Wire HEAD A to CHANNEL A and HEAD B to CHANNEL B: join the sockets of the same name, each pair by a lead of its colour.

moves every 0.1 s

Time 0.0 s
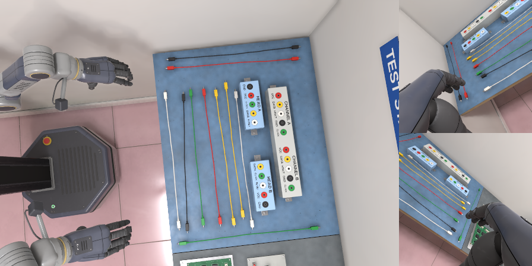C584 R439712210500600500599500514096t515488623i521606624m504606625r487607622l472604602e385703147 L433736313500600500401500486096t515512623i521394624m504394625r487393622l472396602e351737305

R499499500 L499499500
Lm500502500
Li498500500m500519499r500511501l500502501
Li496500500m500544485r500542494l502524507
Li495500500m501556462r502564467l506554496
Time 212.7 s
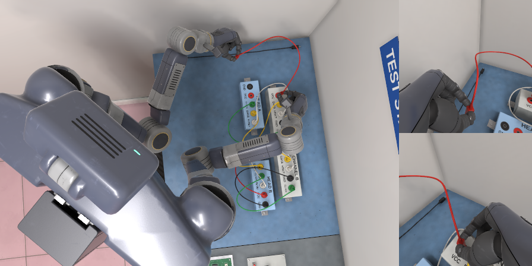C584 R575773314465576554589509545001t515535624i516558626m507545565r490542558l478541552e499757253 L532755343544584468439502421001t515465624i516441625m507456564r490457557l479459552e465746275

R497503501501500496500m500500499r500500499
R497504500
R498505499
R499506499500500499500
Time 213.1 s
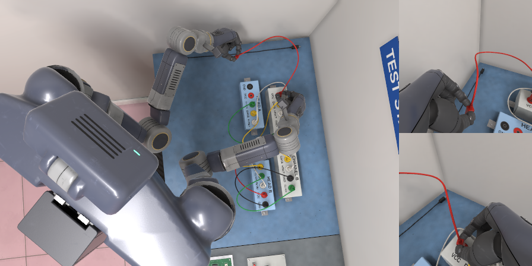C584 R574775314468577555589506545001t516535625i516557626m507545564r490542557l478541552e498758249 L532755343544584468439502421001t515465624i516441625m507456564r490457557l479459552e465746275

R499505500t500510497i501489496
R498504499500500500500t500512497i502487496m500500499r500501499l500501499e498500501
Rt500514496i502486495
R499503500t501516495i503484494
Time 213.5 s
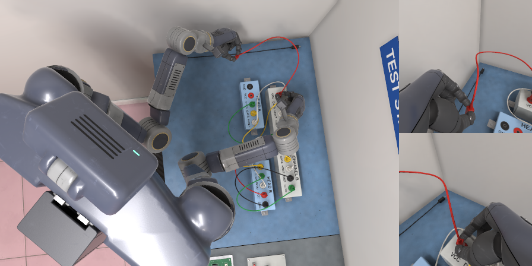C584 R574775314468577556589505544001t516535625i516556626m507545563r490543556l478542551e497758249 L532755343544584468439502421001t515465624i516441625m507456564r490457557l479459552e465746275

Rt501518494i503482493
Rt501520493i503480492
hold
Rt501521492
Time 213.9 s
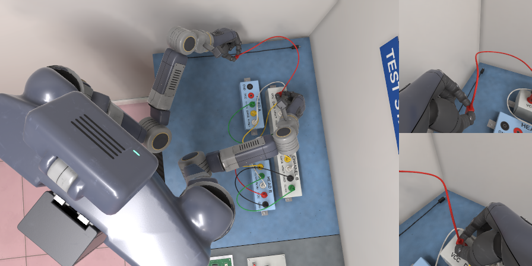C584 R574775314468577556589505544001t516535625i516556626m507545563r490543556l478542551e498758249 L532755343544584468439502421001t515465624i516441625m507456564r490457557l479459552e465746275

R499505499t502531486i506470484
R499508499t504538480i508463478
R498511499
R498513499
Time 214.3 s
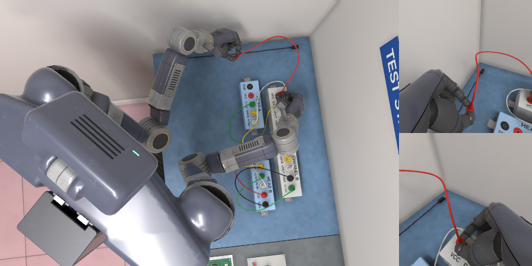C584 R574776314469576556590504544000t518536624i516556626m507545563r490543556l478542551e497759248 L531754343544584468439502421001t515465624i516441625m507456564r490457557l479459552e465746275

R498514499
R497515498
R497514498
hold
